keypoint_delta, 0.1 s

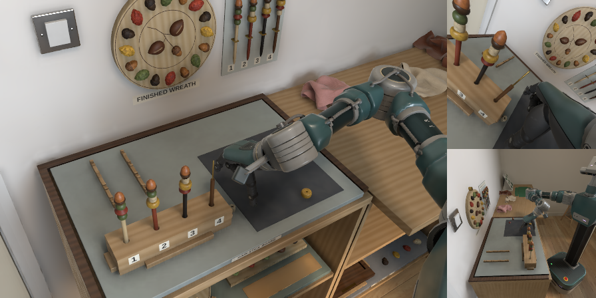R 61 681 644, -3 100 7, -65 -7 76, 72, tips 15 -12 123, 15 106 124, 6 43 75, -10 40 66, -21 39 59. Base. Camera 785, 3 67 74, 100 -5 0

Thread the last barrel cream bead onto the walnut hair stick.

R500501500497500503503501497t500503501i500497501m500500500r500500500l499500499 B500500500
